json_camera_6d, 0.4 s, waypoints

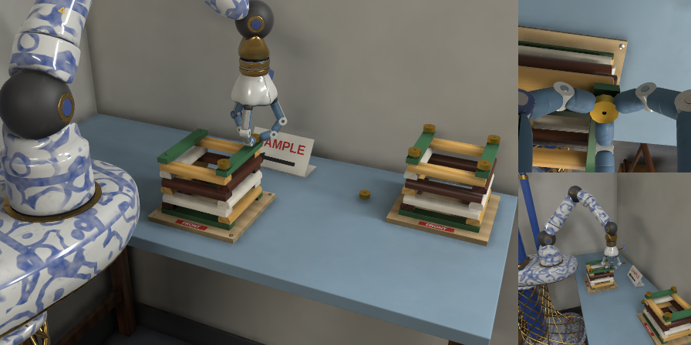R -10 -65 1254, 0 89 46, 67 35 -66, 19, tips 0 -18 132, 15 9 132, -15 8 132. Base. Camera 1463, 0 -89 -46
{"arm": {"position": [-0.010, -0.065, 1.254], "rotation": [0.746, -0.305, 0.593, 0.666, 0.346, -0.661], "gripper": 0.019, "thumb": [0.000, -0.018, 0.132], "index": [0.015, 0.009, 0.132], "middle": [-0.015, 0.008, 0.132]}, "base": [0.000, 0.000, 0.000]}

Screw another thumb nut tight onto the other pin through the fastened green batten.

{"arm": {"position": [-0.010, -0.066, 1.255], "rotation": [0.971, 0.113, -0.211, -0.239, 0.446, -0.863], "gripper": 0.004, "thumb": [0.000, -0.013, 0.129], "index": [0.009, 0.003, 0.127], "middle": [-0.006, 0.004, 0.126]}, "base": [0.000, 0.000, 0.000]}
